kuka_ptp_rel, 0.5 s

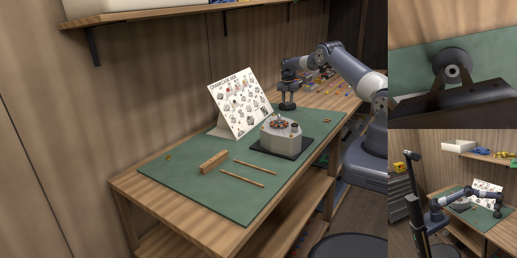R joints 36 75 26 0 79 48, 603 -391 54, 0 0 -100, -99 -10 0, 33. Torso joints 529. Base. Camera -9 1007 581, 66 -64 -40, -73 -67 -13

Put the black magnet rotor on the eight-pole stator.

PTP_REL {A1 -2.19, A2 -11.35, A3 12.64, A4 0.01, A5 -1.09, A6 1.69}
GRIP(22.5)
